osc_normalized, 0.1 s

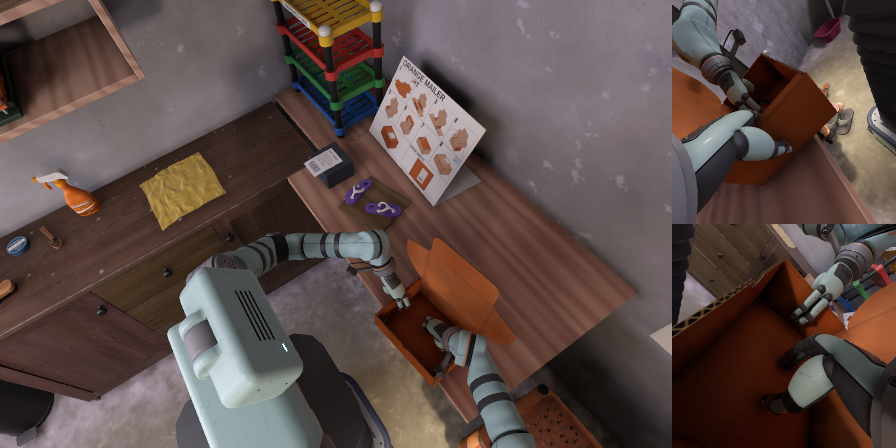R 439 -43 834, 0 0 -100, 9 100 0, 44, tips 12 9 104, 17 65 104, 4 68 104. L 414 102 850, 0 1 -100, -11 99 1, 3, tips 14 -48 102, 18 -64 105, 4 -64 104. Base. Camera 158 -247 1941, 20 51 -84, 84 -53 -12

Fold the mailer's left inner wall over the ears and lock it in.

[0.000, 0.000, 0.000, 0.000, 0.000, 0.000, -0.20, 0.000, 0.000, 0.000, 0.000, 0.000, 0.000, 0.000, 0.000, 0.000, 0.000, 0.009, 0.000, 0.000, 0.000, 0.000, 1.00, -0.006, 0.005, 0.003, -0.001, 0.006, -0.004, 0.000, 0.000, 0.000, 0.000, 0.000, 0.000]
